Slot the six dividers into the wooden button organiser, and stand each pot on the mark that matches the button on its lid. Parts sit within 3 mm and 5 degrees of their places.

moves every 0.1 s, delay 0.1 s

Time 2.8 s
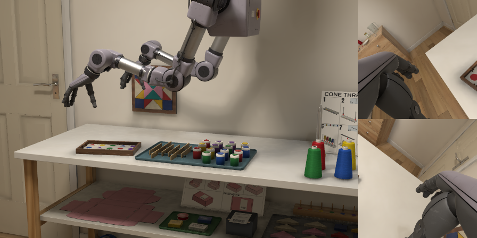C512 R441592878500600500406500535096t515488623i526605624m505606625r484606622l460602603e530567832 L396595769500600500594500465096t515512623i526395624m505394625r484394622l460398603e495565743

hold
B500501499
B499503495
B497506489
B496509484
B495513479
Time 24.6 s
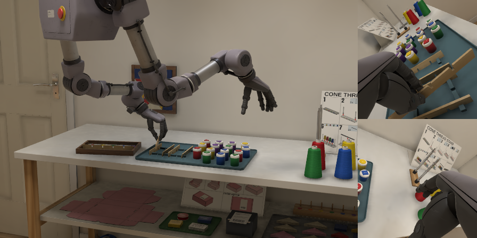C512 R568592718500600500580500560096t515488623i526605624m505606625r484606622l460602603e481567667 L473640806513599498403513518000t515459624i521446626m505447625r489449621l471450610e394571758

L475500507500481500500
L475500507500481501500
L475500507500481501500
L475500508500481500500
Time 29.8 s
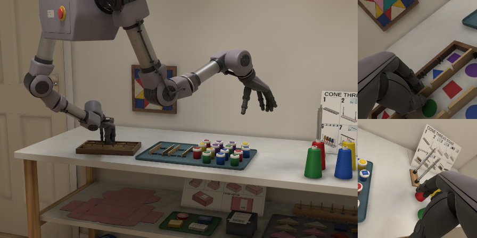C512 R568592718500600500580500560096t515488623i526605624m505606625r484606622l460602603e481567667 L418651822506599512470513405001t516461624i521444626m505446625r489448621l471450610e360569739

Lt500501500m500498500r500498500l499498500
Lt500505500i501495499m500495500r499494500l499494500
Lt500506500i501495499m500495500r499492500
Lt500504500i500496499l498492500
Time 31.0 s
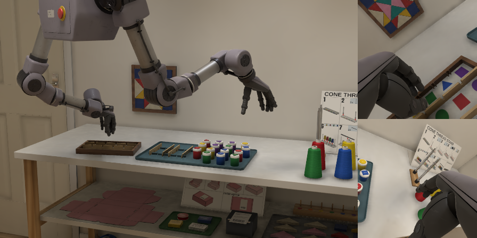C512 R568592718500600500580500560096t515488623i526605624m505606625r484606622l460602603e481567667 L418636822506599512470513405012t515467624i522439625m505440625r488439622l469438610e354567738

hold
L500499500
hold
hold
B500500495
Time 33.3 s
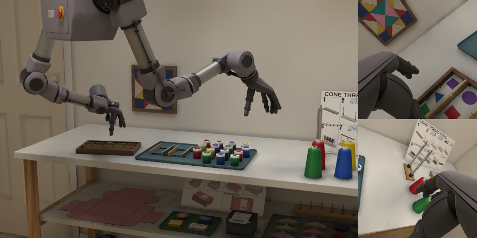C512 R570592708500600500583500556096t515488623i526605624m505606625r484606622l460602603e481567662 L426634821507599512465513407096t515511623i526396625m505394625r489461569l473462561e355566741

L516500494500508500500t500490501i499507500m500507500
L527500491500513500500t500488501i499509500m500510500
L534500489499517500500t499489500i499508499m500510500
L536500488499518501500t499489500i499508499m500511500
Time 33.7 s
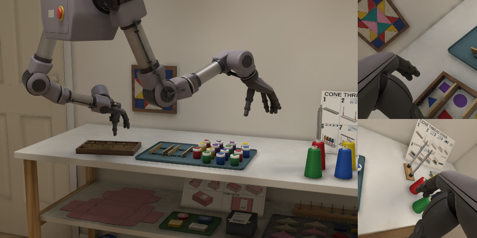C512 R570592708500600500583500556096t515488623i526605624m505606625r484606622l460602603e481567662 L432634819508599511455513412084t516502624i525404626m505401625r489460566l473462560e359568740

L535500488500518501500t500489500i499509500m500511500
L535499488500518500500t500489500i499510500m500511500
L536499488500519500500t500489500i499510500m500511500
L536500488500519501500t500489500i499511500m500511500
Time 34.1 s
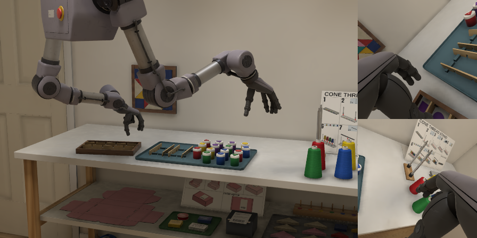C512 R570592708500600500583500556096t515488623i526605624m505606625r484606622l460602603e481567662 L448634814509599508432512428058t515489624i524415625m505415625r489460566l473462560e369571739

L536500488499519501500t500490500i499511500m500511500
L536499488499518500500t500491500i499511500m500511500
L535500488500518500500t500491500i499511500m500511500
L536500488500519500500t500491500i499510500m500510500
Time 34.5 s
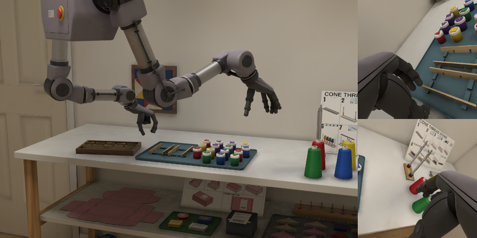C512 R570592708500600500583500556096t515488623i526605624m505606625r484606622l460602603e481567662 L465634808510599505414511450032t515476624i523429625m505429625r489460566l473462560e381573740

L537499488500519501500t501494498i500504499m500503499r500500499l500500499
L536499489500518501500t500501500i500501500m500501500r500500499
L536500488499519500500t500500501i500502500m500502500r500501500
L536500488500519500500t500499501r500500501
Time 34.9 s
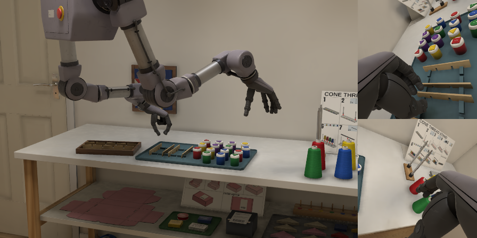C512 R570592708500600500583500556096t515488623i526605624m505606625r484606622l460602603e481567662 L481634802510599502404510476016t515468623i522437625m505437625r489460566l473462559e394574743

L536500488500518501500t500497499
L536500488500518501500t501482494i499509497m500508497r500499498l500500499
L534500489500517500500t500496499i500501500m500501500r500500499l500500501
L528506491500516500500t501490497i500504498m500504498r500500498l500500499
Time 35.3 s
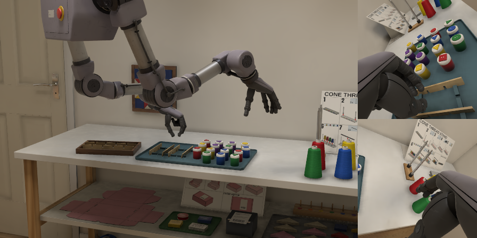C512 R570592708500600500583500556096t515488623i526605624m505606625r484606622l460602603e481567662 L497634797509600499401509504008t515464623i522441625m505441624r489460566l473462559e410571748

L520519493500516500500t499509503i500495502m500496502r500500501l500500501
L512526496500515500500r500500501
L505527499500512500500
L502519500500507500500t500503501i500499500
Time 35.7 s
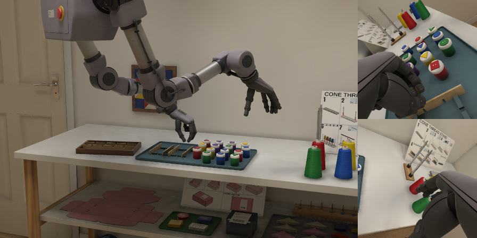C512 R570592708500600500583500556096t515488623i526605624m505606625r484606622l460602603e481567662 L506641794509600497404509528008t515464623i522440625m505441625r489460566l473462559e423565755

L500509500501503500500
hold
hold
hold
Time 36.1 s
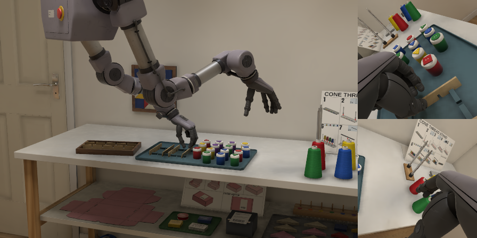C512 R570592708500600500583500556096t515488623i526605624m505606625r484606622l460602603e481567662 L507646793509600497407509535012t515467624i522439625m505440625r489460566l473462560e428562759

L501506500499500501500
L502511499
L503510500
L500509500
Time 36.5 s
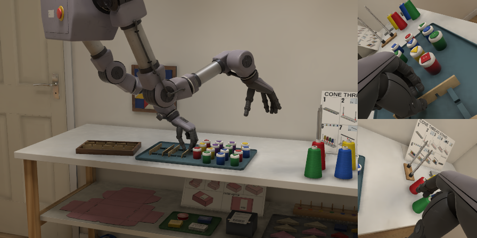C512 R570592708500600500583500556096t515488623i526605624m505606625r484606622l460602603e481567662 L507649793508600496407509534012t515467624i522439625m505440625r489460566l473462560e430560761

L498507501
L496505501
hold
L499501500
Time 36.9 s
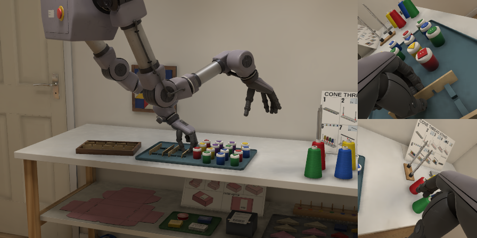C512 R570592708500600500583500556096t515488623i526605624m505606625r484606622l460602603e481567662 L506652794508600497406508534012t515467624i522439625m505440625r489460566l473462560e433558763

hold
Lt500496500i500503500m500504500
Lt500494500i500505500m500505500
Lm500506500
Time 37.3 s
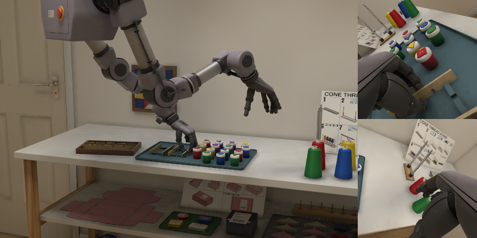C512 R570592708500600500583500556096t515488623i526605624m505606625r484606622l460602603e481567662 L506652794508600497406508534011t515466624i522440625m505440626r489460566l473462560e433558763

Lt500495500i500505500m500506500
Lt500495500i500505500m500506500
Lt500500499i500505500m500500499
Lt502485494i500506497m500508495r500500499l500500499
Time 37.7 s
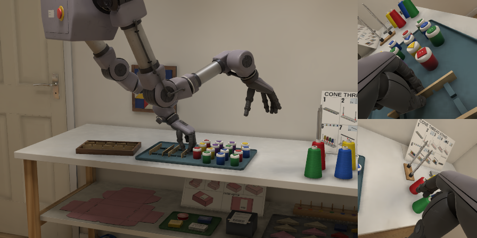C512 R570592708500600500583500556096t515488623i526605624m505606625r484606622l460602603e481567662 L506652794508600497407509534001t515462625i521445626m505446627r489460566l473462560e433558763

Lt504472487i499512494m500514492r500500497l500500497
L500500500t506462480i499517491m500519490
Lm500518489r500500497l500500497
L500493500t506465481r500500497l500500498
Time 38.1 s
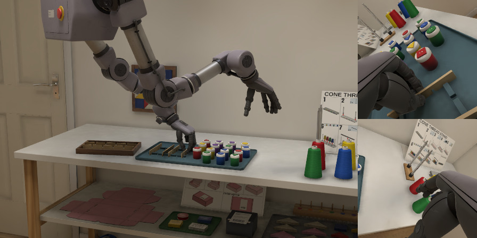C512 R570592708500600500583500556096t515488623i526605624m505606625r484606622l460602603e481567662 L506652794508600497407508534000t515459624i521446625m505447626r489460563l473462557e433558763

L500481500i499518491m500519489l500500498
L497475500r500500497l500500498
L492476502
L481481505500499500500m500518489r500499497l500499498
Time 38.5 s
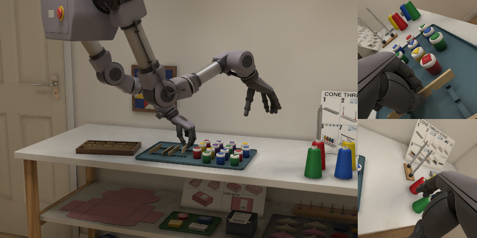C512 R570592708500600500583500556096t515488623i526605624m505606625r484606622l460602603e481567662 L506645794508600497407509534000t515459624i521446625m505447625r489460560l473462555e427563759

L466490508500498500500
L454497511
L448500513500498500500r500499498l500499498
L446500513
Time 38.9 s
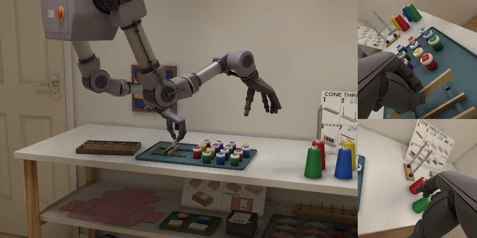C512 R570592708500600500583500556096t515488623i526605624m505606625r484606622l460602603e481567662 L493639797508600497406508533000t515459624i521446625m505447625r488459557l473461553e411569756

L444501513500498500500
L446501513500498500500
L447500513499498500500
L445500513499498500500
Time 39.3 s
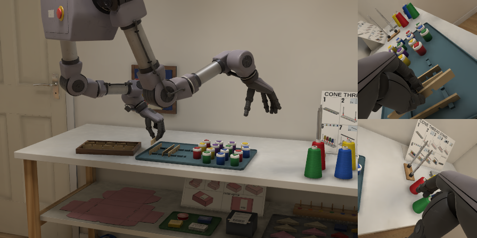C512 R570592708500600500583500556096t515488623i526605624m505606625r484606622l460602603e481567662 L469639803508600498405508530000t515459624i521446625m505447625r488458556l472461551e388571759

L445501513500498500500
L446501513500498500500
L446500513500498500500
L445500513500498500500
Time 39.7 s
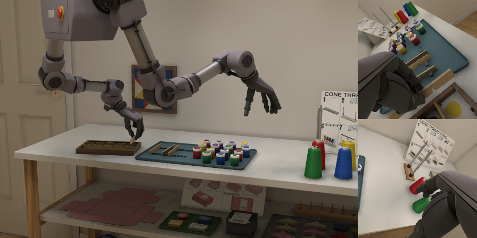C512 R570592708500600500583500556096t515488623i526605624m505606625r484606622l460602603e481567662 L445639808508600498404508527000t515459624i521446625m505447625r488458556l472461551e365564765

L446500513500498500500
L447500513500498500500
L448500513
L449500512500498500500
